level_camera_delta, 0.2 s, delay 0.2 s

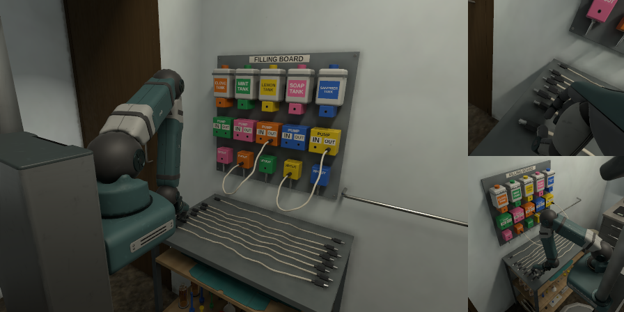R -224 563 930, -30 94 19, 54 0 84, 6, tips 18 32 107, 18 62 108, 6 43 74. Base. Camera 591, 1 28 96, 100 -3 0

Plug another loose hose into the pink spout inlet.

R501503500501500500500t500500500i499500500m500500499 B500500500
